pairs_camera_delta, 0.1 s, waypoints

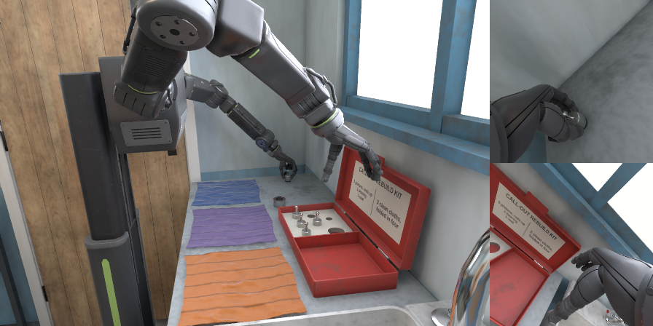R 217 27 678, 5 96 29, 99 -7 8, 81, tips 13 -10 103, 18 89 104, 3 90 105, -11 90 102, -24 88 86. L 195 59 1471, 5 96 29, -99 8 -8, 23, tips 13 -21 105, 20 -56 106, 5 -57 105, -9 -34 55, -18 -32 50. Base. Camera 514, -5 -96 -28

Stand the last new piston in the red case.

R: position x=+0 y=+1 z=-1 | L: position x=+0 y=+1 z=-1 rotation rx=-0.1 ry=+0.0 rz=-0.3 grip=-2 thumb thumb_x=+0 thumb_y=+0 thumb_z=+0 index index_x=+0 index_y=+0 index_z=+0 middle middle_x=+0 middle_y=+4 middle_z=+0 ring ring_x=+0 ring_y=+0 ring_z=+0 little little_x=+0 little_y=+0 little_z=-1
